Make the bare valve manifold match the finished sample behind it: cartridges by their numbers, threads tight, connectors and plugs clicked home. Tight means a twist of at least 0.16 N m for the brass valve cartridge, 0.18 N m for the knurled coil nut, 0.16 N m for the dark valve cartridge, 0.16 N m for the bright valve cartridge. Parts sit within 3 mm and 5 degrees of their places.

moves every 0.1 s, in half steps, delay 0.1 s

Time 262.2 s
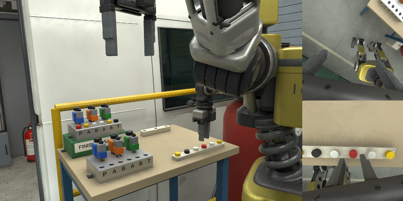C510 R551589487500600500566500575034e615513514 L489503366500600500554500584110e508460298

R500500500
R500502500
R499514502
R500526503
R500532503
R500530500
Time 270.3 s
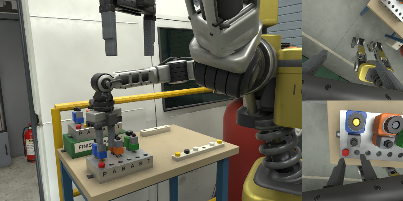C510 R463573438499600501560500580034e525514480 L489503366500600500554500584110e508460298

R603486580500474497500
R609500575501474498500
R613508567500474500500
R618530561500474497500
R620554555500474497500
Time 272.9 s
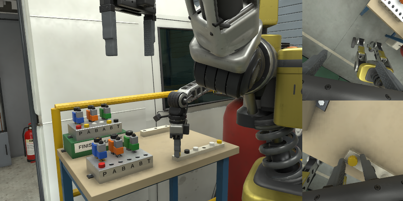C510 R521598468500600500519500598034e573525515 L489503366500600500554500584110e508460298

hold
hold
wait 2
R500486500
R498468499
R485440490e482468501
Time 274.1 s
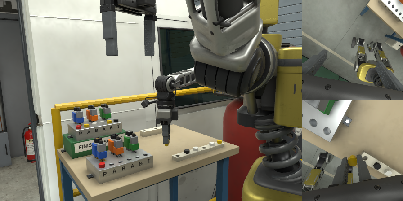C510 R503581458501600500519500598020e551518507 L489503366500600500554500584110e508460298

R378500431
R377502433
R380502435
R388502439
R417502454
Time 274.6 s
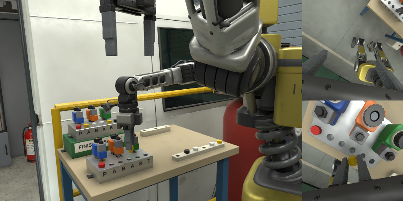C510 R471580440501600499519500598020e526519480 L489503366500600500554500584110e508460298

R450502473
R476502491
hold
hold
hold
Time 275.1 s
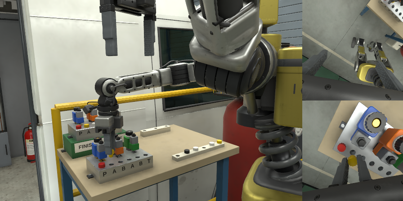C510 R462581435500600500519500598020e523519473 L489503366500600500554500584110e508460298

R500514500
R500528500502500501500
R500534500
R500532500
R500528500
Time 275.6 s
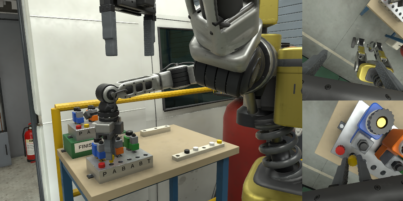C510 R462587435500600500519500598020e523522472 L489503366500600500554500584110e508460298

R500524500
R500522500
R500522500
R500528500
R502534501
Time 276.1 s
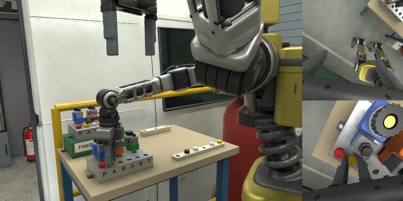C510 R462590435499600501519500598020e523524471 L490502366499600500554500584110e508460298

R500534500
R500532500
R500518500500500497500
R500506500
R500500500
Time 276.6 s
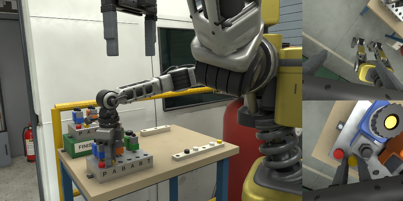C510 R462590435500600501519499598020e523524471 L489503366500600500554500584110e508460298

R500498500
hold
hold
R500498500500500500510
R500500500500500500508
hold
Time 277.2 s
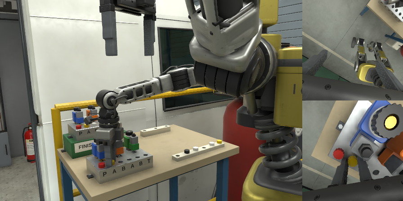C510 R461590435499600500519500598028e523524471 L489502366500600500554500584110e508460298

hold
hold
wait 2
R500488500
R503472500
R514454508500498500500
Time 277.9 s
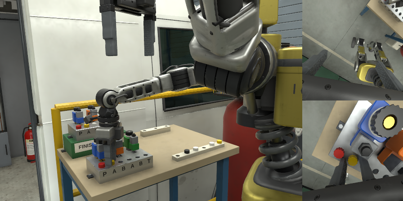C510 R462588435500600500519500598028e523523472 L489503366500600500554500584110e508460298

R531446519498494499506
R563460537498488499500
R592484555500484500500
R610498565500480500500
R614500565501478498500
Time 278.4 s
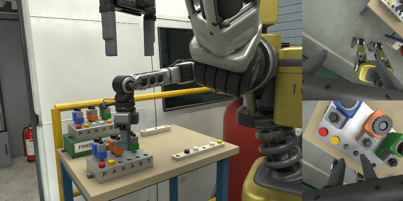C510 R480579446499600500507500600034e535518493 L489503366500600500554500584110e508460298

R616500567501478498500
R616502567500478497500
R616502567500478497500
R616504567500478497500
R616510567498478499500e629488550
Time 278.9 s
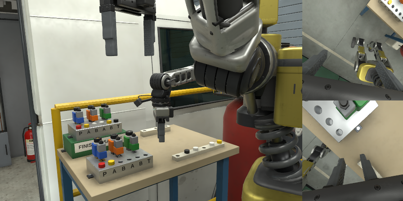C510 R511579464500600500487500599034e563517513 L489503366500600500554500584110e508460298

R616520567498478499500e635488536
R611536566501478498500
R605546561501480498500
R578540544501486498500
R546524526500492500500
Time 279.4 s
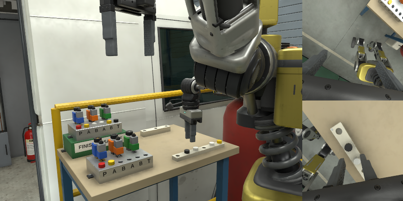C510 R538588480500600500470500595034e597516518 L489502366500600500554500584110e508460298

R518512512
R506504505
hold
hold
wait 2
R498498499
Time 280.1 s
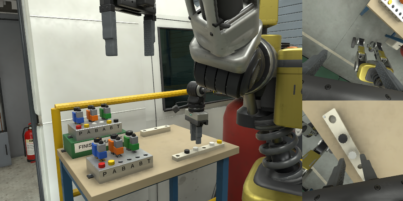C510 R541590481500600500468500595034e601516517 L489503366500600500554500584110e508460298

hold
hold
R499500502
hold
hold
R500514500
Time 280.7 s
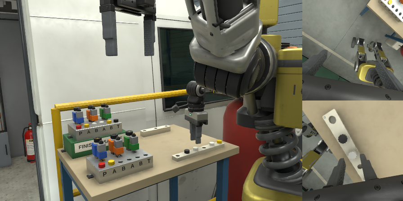C510 R541589481500600500468500595034e601516517 L489503366500600500554500584110e508460298

R501526498
R501534498
R502532501
R502522501
R500512500
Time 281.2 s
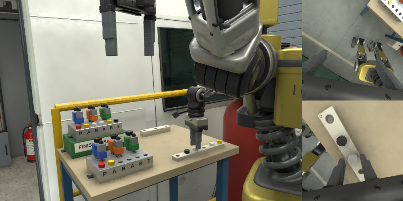C510 R541596481500600500468500595034e599518517 L489503366500600500554500584110e508460298

hold
hold
R500500500500498500466
hold
hold
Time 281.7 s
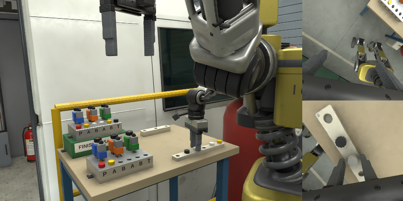C510 R541597481500600500468500595021e599519517 L489503366500600500554500584110e508460298

hold
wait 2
R500490500
R498476499
R491450495
R479430488
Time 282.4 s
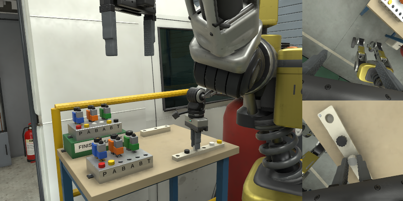C510 R541594481500600500468500595020e599517517 L489503366500600500554500584110e508460298

R448432472e437480506
R418448452e388484503
R400472443
R395490439
R393498438
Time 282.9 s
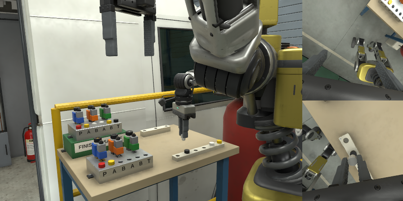C510 R522580470500600500468500595020e572515516 L489503366500600500554500584110e508460298

R393500438500500500500
R393500438
R393500438
R393502438
R393502438
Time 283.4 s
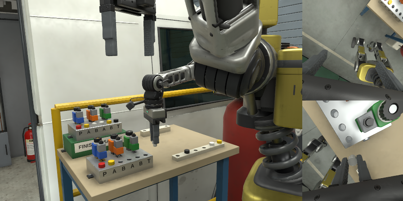C510 R493580453501600500468500595020e542517500 L489503366500600500554500584110e508460298

R397500440
R404500447
R430502462
R459502478
R482500493
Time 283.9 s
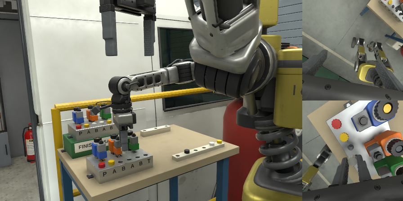C510 R469580439501600500468500595020e527518482 L489503366500600500554500584110e508460298

R494500501
hold
hold
hold
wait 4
R502514501
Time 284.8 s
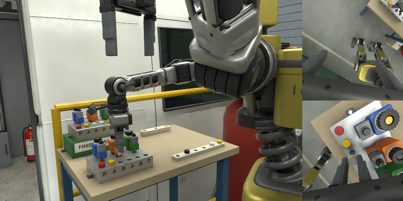C510 R469580439500600500468500595020e527518481 L489503366500600500554500584110e508460298

R502528501
R500534500
R500532500
R500530500
R500524500
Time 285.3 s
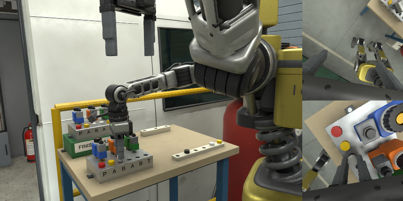C510 R469588439500600500468500595020e527522481 L489503366500600500554500584110e508460298

R500522500
R500522500
R500528500
R502532501
R502536501
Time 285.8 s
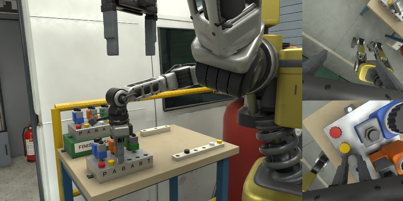C510 R469590439499600501468499595020e527523480 L490502366499600500554500584110e508460298

R502534501
R502518501
R502504501
R502498501
R502496501
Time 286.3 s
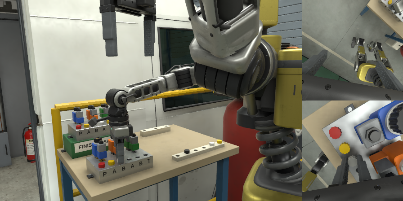C510 R469590439500600500467500595020e527523480 L489503366500600500554500584110e508461298

hold
hold
R502496501500500500510
R502498501500500500508
hold
hold
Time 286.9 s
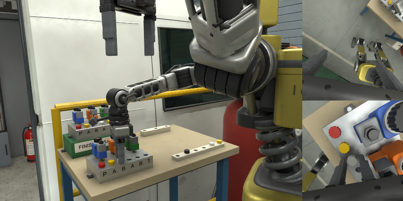C510 R469590440499600500468500595028e527523481 L489502366500600500554500584110e508460298

hold
hold
hold
R500488500
R500474500
R500446500
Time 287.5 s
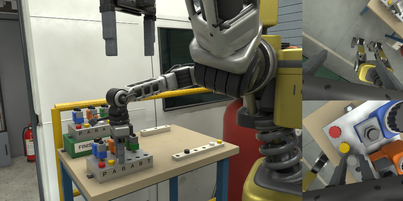C510 R469588439500600500468500595028e527522481 L489503366500600500554500584110e508460298

R504426501
R524432514
R552452531500500497506
R579476548
R599492559
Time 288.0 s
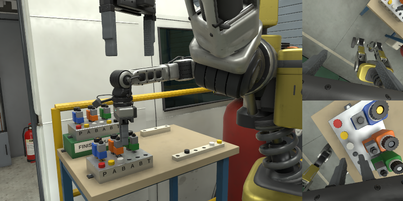C510 R476573444500600500467500595034e534514492 L489503366500600500554500584110e508460298

R608500566500502500500
R610502567
R613502567e606490569
R614502565
R611502566
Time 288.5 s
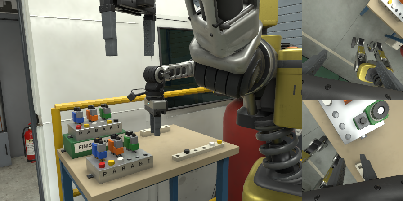C510 R509573463499600500468500595034e561513512 L489503366500600500554500584110e508461298

R611502566
R611502566
R611506566
R611522566
R611540566
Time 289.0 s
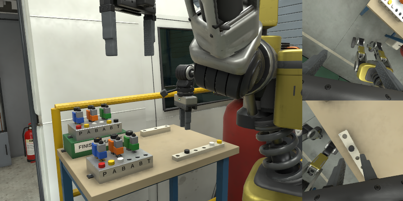C510 R535574479500600500468500595034e600512518 L489503366500600500554500584110e508461298

R608562566
R601572560
R575556544
R543534527
R517516511
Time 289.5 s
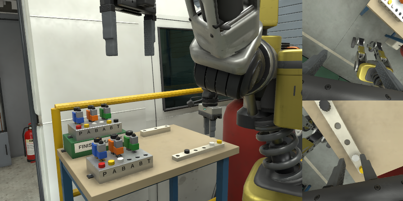C510 R560588494500600500468500595034e627511509 L489503366500600500554500584110e508461298

R505504504
hold
hold
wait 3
R498500499
hold
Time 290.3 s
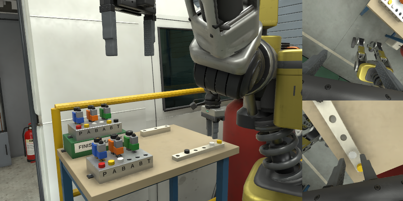C510 R561589494500600500468500595034e627511509 L489503366500600500554500584110e508461298

hold
hold
R500512500
R500526500
R500534500
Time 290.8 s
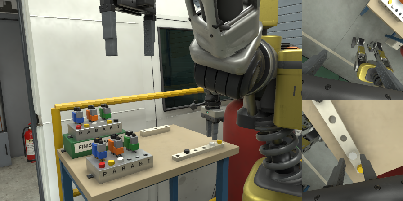C510 R561592494500600500468500595034e626511509 L489503366500600500554500584110e508461298

R500532500
R502522501
R500512500
hold
R500502500
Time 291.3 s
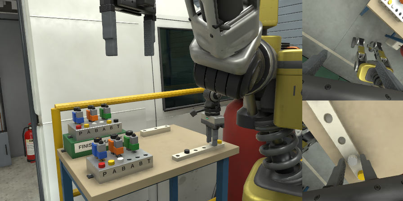C510 R561597494500600500468500595034e624512510 L489503366500600500554500584110e508461298

hold
R500500500500500500466
hold
hold
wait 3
R500490500
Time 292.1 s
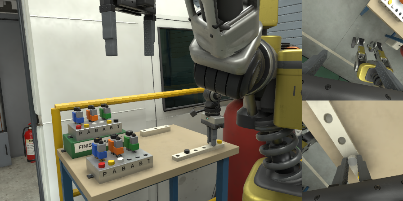C510 R561597494500600500468500595020e624512510 L489503366500600500554500584110e508461298

R498474499
R491448495
R477428487
R447432468e450500524
R416450451e399506543
